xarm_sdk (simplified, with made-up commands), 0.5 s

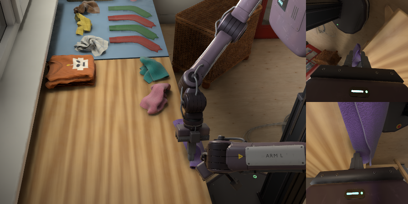R 378 68 780, 4 34 -94, -100 0 -4, 0. L 331 160 814, -16 -45 -88, 89 33 -33, 24. Base. Camera 645 842 1717, -12 -75 -65, -99 13 3
right.set_servo_cartesian([378.1, 68.5, 779.6, -177.6, 20.1, -89.2])
right.set_gripper_position(0)
left.set_servo_cartesian([330.8, 160.3, 814.4, -159.5, 20.4, 117.6])
left.set_gripper_position(182)
base.move(0.0, 0.0, 0.0)

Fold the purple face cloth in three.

right.set_servo_cartesian([377.3, 67.5, 777.0, -177.8, 19.9, -89.1])
left.set_servo_cartesian([329.1, 150.5, 813.1, -171.4, 19.0, 96.5])
base.move(0.2, 0.0, 0.0)
